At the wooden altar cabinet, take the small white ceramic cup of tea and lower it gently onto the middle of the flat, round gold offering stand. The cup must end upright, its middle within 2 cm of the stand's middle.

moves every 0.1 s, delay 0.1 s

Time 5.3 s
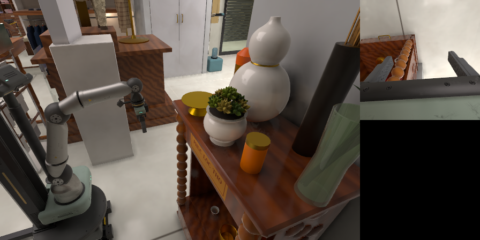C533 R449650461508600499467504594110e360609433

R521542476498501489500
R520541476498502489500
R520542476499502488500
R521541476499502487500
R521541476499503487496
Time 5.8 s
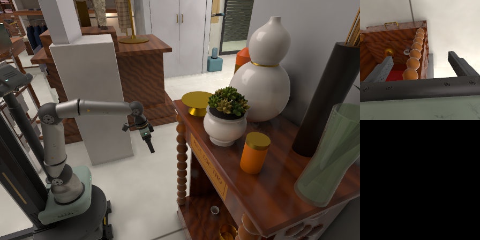C533 R460674447527596495472513595110e356608431

R521541477500503487500
R521541477501502486500
R521541477502502486500
R521541477502502487497
R521541477503502487500
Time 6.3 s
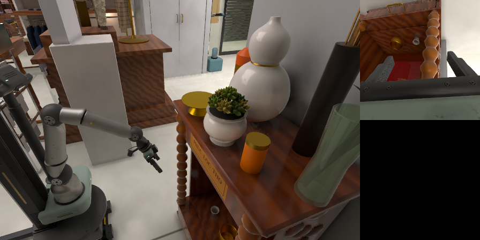C533 R472697434550586493480519596106e360609430

R521541478504501487500
R523541479504501488500
R525541481505500489497
R526541483505499489500
R528541485505499489500
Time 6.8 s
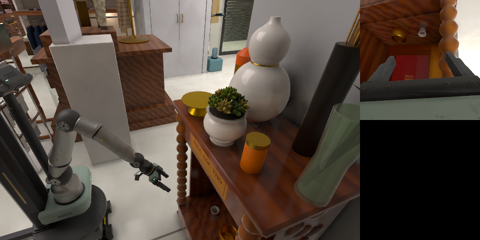C533 R484720422568573498486515598100e378615426

R530541489506498490500
R532540491506497492496
R534539494506497493500
R536539497506497493500
R537538500505497494500
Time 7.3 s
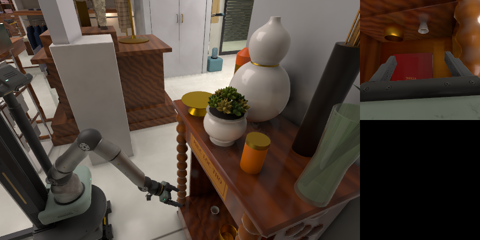C533 R500743416579561508484508598096e402633412

R538536503504497495497
R540535505504496496500
R540534507503497498500
R540533508502498499500
R540531511501498500497
